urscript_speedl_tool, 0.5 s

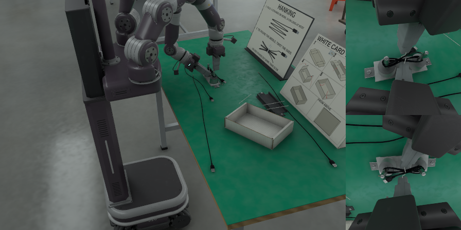R 161 776 1529, 0 100 0, -36 0 93, 0. L 117 804 1526, 78 61 -14, -13 -6 -99, 0. Base. Camera 838, -4 56 82, 100 7 0

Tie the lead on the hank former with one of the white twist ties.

speedl(in_tool([0.020, -0.002, -0.013, 0.00, 0.00, 0.00]), a=5) # right
rq_move(255) # right
speedl(in_tool([0.000, 0.000, 0.000, 0.00, 0.00, 0.00]), a=5) # left
rq_move(255) # left
set_base([0.000, 0.000, 0.000])
